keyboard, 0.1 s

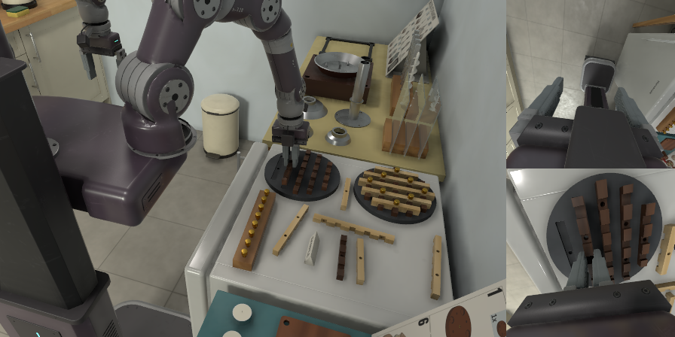R 130 655 872, 10 99 -4, 95 -10 -29, 13. L -396 473 1005, 0 100 0, 96 0 -27, 94. Base. Camera 704, 2 62 79, 100 -3 0

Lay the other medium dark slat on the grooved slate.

R> f4 x13
